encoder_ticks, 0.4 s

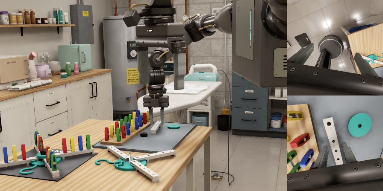R joints 81 74 -115 91 -56 -3 29, 387 -580 42, 0 0 -100, -98 20 0, 38. L joints 137 48 -120 136 -73 25 -150, 383 311 355, 0 0 -100, 60 -80 0, 110. Torso joints 838. Base. Camera 400 1124 469, 2 -98 -17, -100 -2 -3
2970,2890,734,3087,1410,2010,2373,38,3603,2592,682,3594,1219,2337,347,110,838,0,0,2048

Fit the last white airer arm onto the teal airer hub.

2928,2873,738,3061,1447,2009,2368,38,3598,2593,680,3595,1221,2331,348,110,841,0,0,2048
